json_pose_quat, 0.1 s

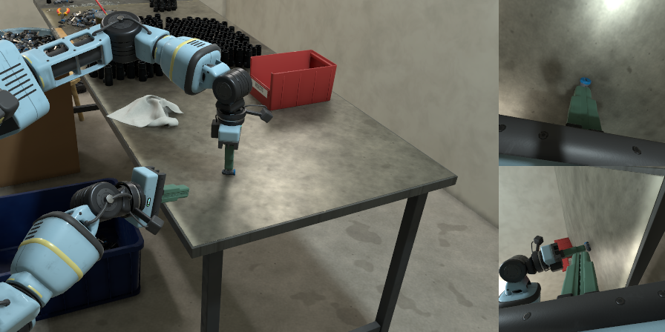R 530 264 80, 44 85 -29, -8 -28 -96, 0. L 560 487 30, 1 1 -100, 24 -97 0, 0. Camera 912 -612 735, -22 82 -52, 95 30 7
{"right": {"position": [0.530, 0.264, 0.080], "rotation": [0.575, -0.786, 0.165, -0.156], "gripper": 0.000}, "left": {"position": [0.560, 0.487, 0.030], "rotation": [0.003, -0.993, -0.121, -0.004], "gripper": 0.000}}

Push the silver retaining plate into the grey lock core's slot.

{"right": {"rotation": [0.575, -0.786, 0.164, -0.157]}, "left": {"position": [0.558, 0.487, 0.026], "rotation": [0.002, -0.993, -0.121, -0.002]}}
